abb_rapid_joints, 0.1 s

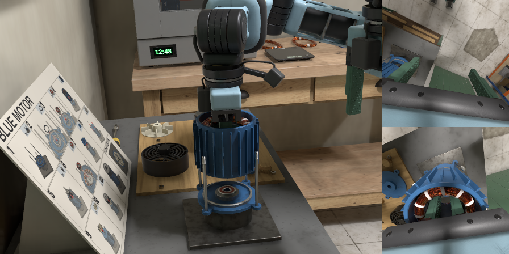R joints 137 13 -101 71 109 -90 74, 582 -60 148, 0 0 -100, 30 95 0, 20. L joints 142 36 -82 107 115 -105 76, 432 144 250, 0 0 -100, 0 100 0, 110. Torso joints 380. Base. Camera 837 624 479, -25 -90 -36, -95 29 -6
T_ROB_R: MoveAbsJ [137.3,13.2,-101.2,71.0,109.0,-89.5,73.5], vmax, fine, tool0;
T_ROB_R: g_MoveTo 20.1;
T_ROB_L: MoveAbsJ [142.4,35.7,-81.8,106.6,115.2,-104.6,75.6], vmax, fine, tool0;
T_ROB_L: g_MoveTo 110.0;
Set_torso [380.1];
Set_base [0.0,0.0,0.0];

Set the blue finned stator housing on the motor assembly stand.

T_ROB_R: MoveAbsJ [136.3,13.6,-101.2,72.1,108.1,-88.8,74.2], vmax, fine, tool0;
T_ROB_R: g_MoveTo 37.2;
T_ROB_L: MoveAbsJ [142.4,35.8,-81.8,107.0,115.3,-104.6,75.9], vmax, fine, tool0;
